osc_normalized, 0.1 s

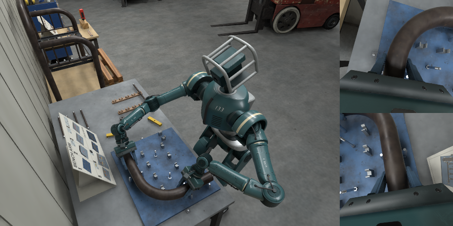R 603 -45 64, 0 58 -81, 100 0 0, 51. L 446 229 65, 54 -2 -84, -2 -100 1, 53. Base. Camera 777 705 1100, -37 -65 -67, -87 50 -1

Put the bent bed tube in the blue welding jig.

[-0.001, 0.000, -0.037, 0.000, 0.000, 0.000, 0.26, -0.002, -0.001, -0.037, 0.000, 0.000, 0.000, 0.22, 0.000, 0.000, 0.000]
